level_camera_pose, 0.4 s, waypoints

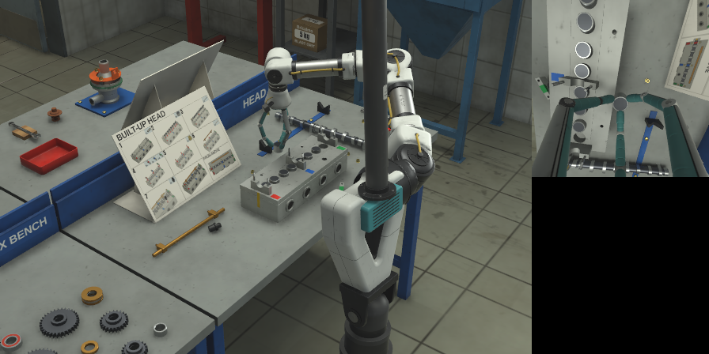R 22 1261 2143, 0 100 0, -52 0 85, 26, tips 0 -19 198, 17 10 199, -17 10 199. Base. Camera 1388, -1 54 84, 100 2 0
R505815786500600500448500585026t500500500i500500500m500500500 B500500500

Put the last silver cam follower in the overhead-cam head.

R533810795500600500459500591012t500512497i484491494m516491494
